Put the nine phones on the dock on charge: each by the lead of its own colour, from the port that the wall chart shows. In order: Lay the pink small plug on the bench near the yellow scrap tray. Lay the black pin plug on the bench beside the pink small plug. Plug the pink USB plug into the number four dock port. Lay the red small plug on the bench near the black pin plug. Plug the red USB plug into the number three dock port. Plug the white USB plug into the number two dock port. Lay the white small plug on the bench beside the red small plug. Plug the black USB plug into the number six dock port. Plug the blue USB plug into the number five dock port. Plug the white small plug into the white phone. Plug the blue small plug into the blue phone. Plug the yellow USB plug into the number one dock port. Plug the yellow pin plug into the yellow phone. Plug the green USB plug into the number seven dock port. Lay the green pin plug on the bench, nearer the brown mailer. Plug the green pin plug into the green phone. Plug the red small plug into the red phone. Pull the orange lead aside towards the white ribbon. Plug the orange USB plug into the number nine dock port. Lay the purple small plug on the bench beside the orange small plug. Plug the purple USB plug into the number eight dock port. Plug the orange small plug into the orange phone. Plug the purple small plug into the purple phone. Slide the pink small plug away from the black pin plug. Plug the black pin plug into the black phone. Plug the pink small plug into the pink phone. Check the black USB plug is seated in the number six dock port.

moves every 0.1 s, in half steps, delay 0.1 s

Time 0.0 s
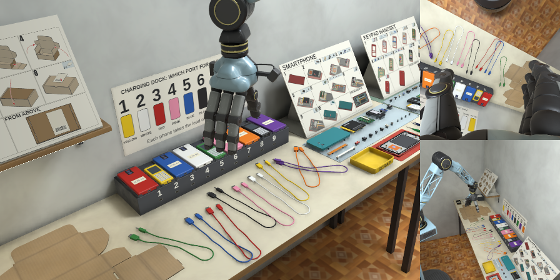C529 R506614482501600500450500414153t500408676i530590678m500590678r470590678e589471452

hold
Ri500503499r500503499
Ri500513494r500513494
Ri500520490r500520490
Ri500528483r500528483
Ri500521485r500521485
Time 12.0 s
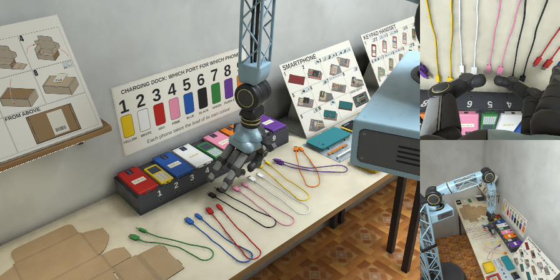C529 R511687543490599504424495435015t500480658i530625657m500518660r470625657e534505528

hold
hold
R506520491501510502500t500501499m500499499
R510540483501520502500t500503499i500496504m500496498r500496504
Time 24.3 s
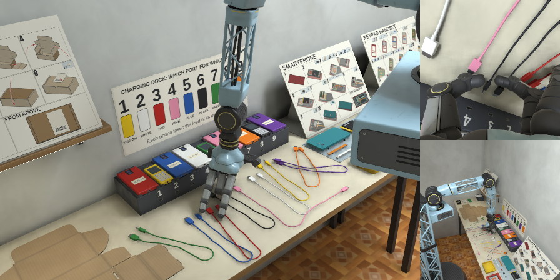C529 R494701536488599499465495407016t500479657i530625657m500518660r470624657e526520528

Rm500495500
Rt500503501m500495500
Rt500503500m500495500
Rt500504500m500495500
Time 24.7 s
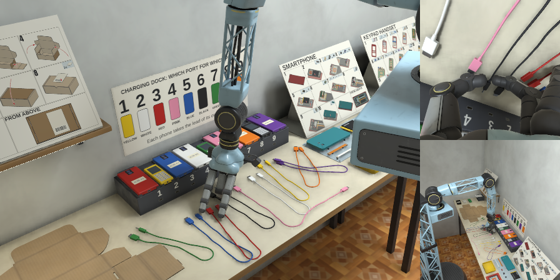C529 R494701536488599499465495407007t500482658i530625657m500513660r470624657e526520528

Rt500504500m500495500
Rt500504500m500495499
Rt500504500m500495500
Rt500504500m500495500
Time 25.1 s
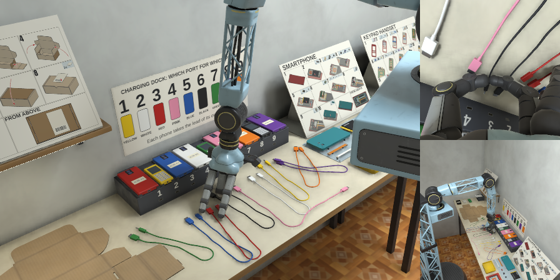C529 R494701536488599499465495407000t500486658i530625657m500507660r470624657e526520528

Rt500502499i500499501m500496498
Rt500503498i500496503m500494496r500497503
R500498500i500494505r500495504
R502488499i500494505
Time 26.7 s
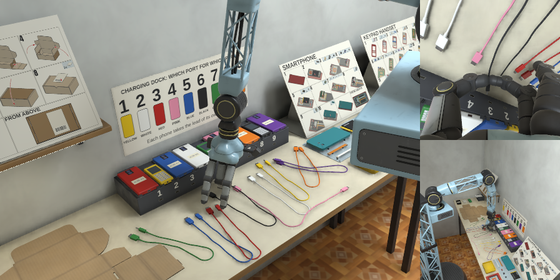C529 R494692536488599499465495407000t500487658i530597675m500506661r470598675e528512527

R536472509497526500500i500498501r500497501
R560460516498542501500m500488493
R581458521498558501500t500509495m500486491
R589468522497566502500t500510494m500484489
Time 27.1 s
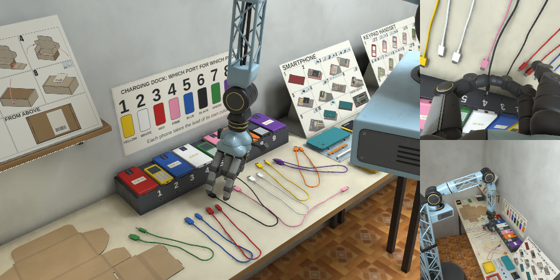C529 R506685539488599502438494422000t500487658i530595676m500506661r470595676e533503528

R592484523497570502500t500511494m500483489r500501500
R597496519498570501500i500502499m500483488r500502499
R594500512498568501500t500511493i500503499m500482488r500503499e547494525
R593500500498568501500t500512493i500504499m500481487r500503499
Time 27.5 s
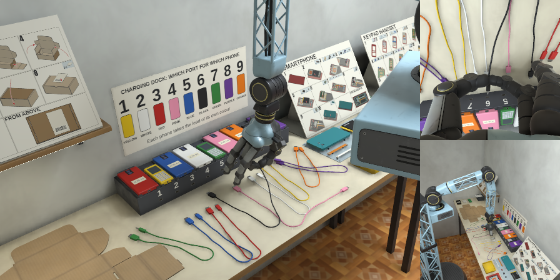C529 R524683543488599506410492458000t500487658i530595676m500506661r470596676e541500531

R595500492500568503500t500512492
R594504484500568503500m500480486
R593510476500568503500t500513492i500499500r500499500
R593516468500568503500m500479485
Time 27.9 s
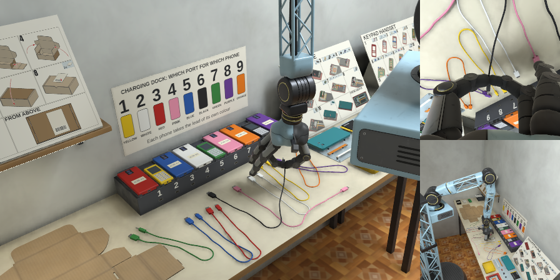C529 R547684540491599512402489516000t500487658i530598675m500506661r470598675e556500539

R590524461501568502500t500514491i500499500m500478484r500498501
R585536457501566502500i500498501r500498501e571552541
R579552456501562502500t500512493m500480487
R566554468501546502500t500510493i500501500m500482488r500501500
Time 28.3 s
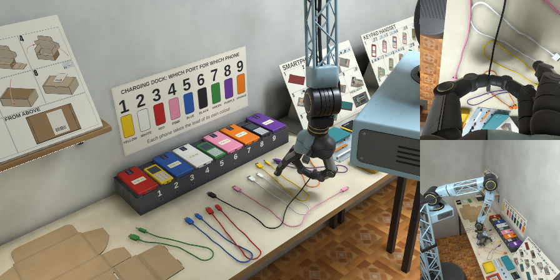C529 R565691531497599516422487562000t500488658i530596676m500506661r470596676e572511547

R538548481501524502500t500508495i500504498m500486491r500504498
R516534491500510500500t500506496i500507496m500489493r500507496
R506522498500504500500t500505497i500508495m500492495r500509495
R504510502502502499500i500507496m500491495
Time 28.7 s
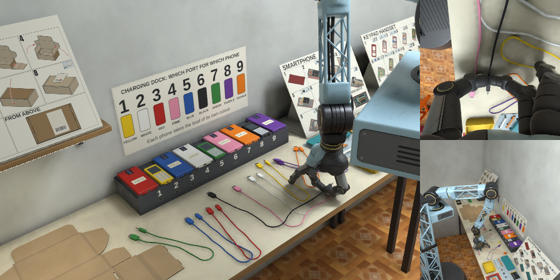C529 R571699528498599516431487571000t500487658i530601673m500506661r470601673e577520551

Rt500506496i500502499m500490494r500502499
R499500498500500500500i500497502m500489494r500497502
Rt500507496i500494503m500489493r500494503
Ri500493504m500488493r500493503
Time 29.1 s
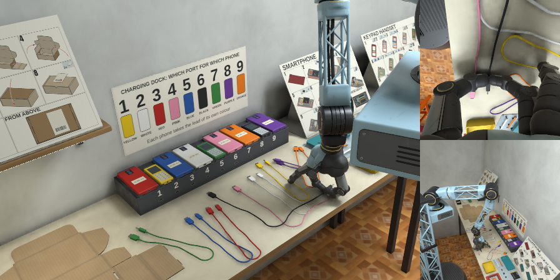C529 R571700528498599517431487571000t500487659i530604672m500506661r470604672e577522551

Rt500506496i500498501m500490493r500498501
Rt500501497i500510494m500498496r500511494
Rt500496499i500516490m500507498r500520488
Rt500494500i500516490m500510499
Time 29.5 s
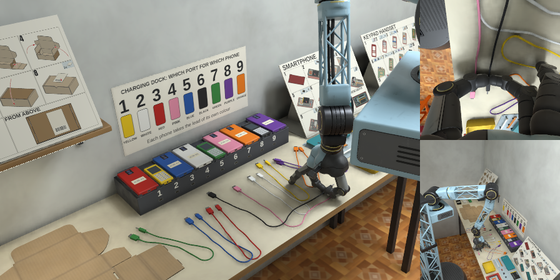C529 R571700528498599517431487571000t500487658i530605671m500507660r470606671e577522551

Ri500514490m500510501r500515489
Ri500511491m500506501
hold
hold
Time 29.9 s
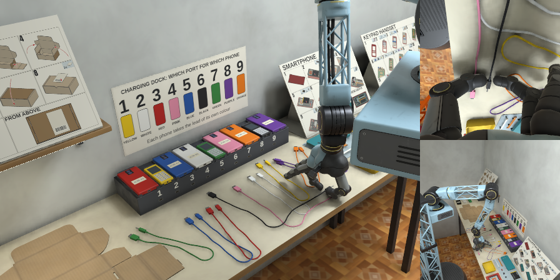C529 R571700528498599517431487571012t500482658i530623658m500517660r470624658e577522551

hold
R500498500
R500496500
R500494500
R497474500500498500500
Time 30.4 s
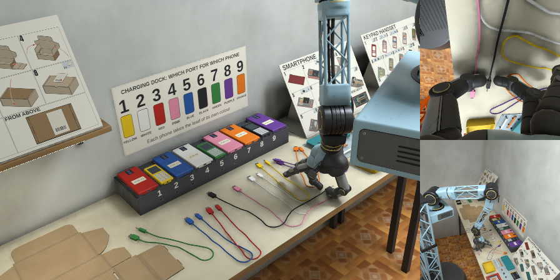C529 R571699528498599517431487571012t500481658i530625657m500517660r470624657e577521551

R491442501500494500500
R467432506499482498500e471422474
R438450510499462498500e437434466
R415474511498450497500e409456462
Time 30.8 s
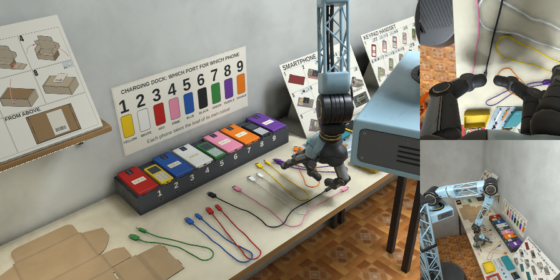C529 R566688529497599517424487564013t500481658i530625657m500517660r470624657e570507546

R406490516498444497500e403474461
R406498516498442497500e405486460
R407502514498442497500e412492459
R406502513499444496500e419494459
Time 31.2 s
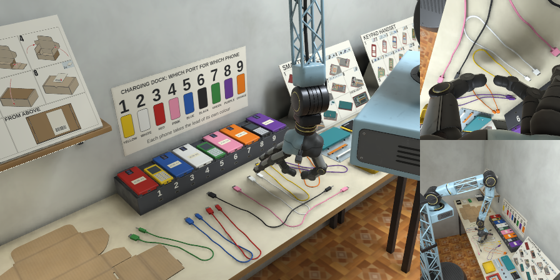C529 R546686532493599513404490526013t500481658i530625657m500517660r470624657e550503537

R406502513500444497500
R407502514500444497500
R409502513500444497500
R406502513500444497500
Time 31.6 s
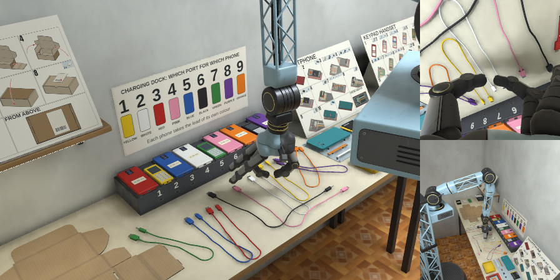C529 R529687535491599509401492488013t500481658i530625657m500517660r470624657e538503531

R409502513500444497500
R423500513500454497500
R445500509502468499500
R466500504503480500500
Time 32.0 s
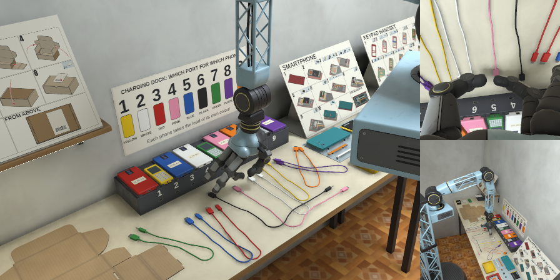C529 R510688538491599505414494450013t500481658i530625657m500517660r470624657e529504525

R481500501501488502500
R491500501500494500500
hold
hold
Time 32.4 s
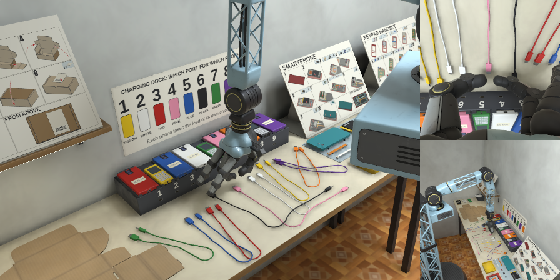C529 R504688539490599505420495441013t500481658i530625657m500517660r470624657e526505523

R499498498
hold
R500500500
hold
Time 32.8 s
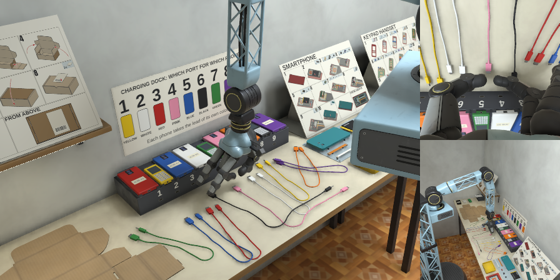C529 R504687539490599505420495441013t500481658i530625657m500517660r470624657e526505523

R505512494
R513530484
R516546481501498502500
R511550487
